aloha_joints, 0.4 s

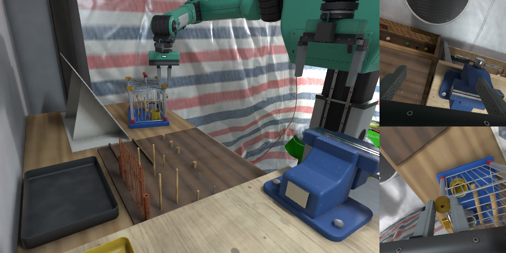R joints 65 83 -78 121 -99 81 -22, 433 -437 172, 0 0 -100, 87 -49 0, 23. L joints 86 34 -81 142 -87 97 -72, 323 100 283, 0 0 -100, 0 100 0, 110. Torso joints 750. Base. Camera 911 373 387, -55 -74 -39, -81 59 2
[1.494, 0.593, -1.416, 2.472, -1.523, 1.691, -1.265, 1.00, 1.141, 1.452, -1.368, 2.111, -1.734, 1.405, -0.390, 0.21, 0.750, 0.000, 0.000, 0.000]

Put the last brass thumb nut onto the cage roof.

[1.494, 0.592, -1.416, 2.470, -1.522, 1.691, -1.266, 1.00, 1.095, 1.445, -1.323, 2.103, -1.736, 1.409, 0.570, 0.12, 0.750, 0.000, 0.000, 0.000]
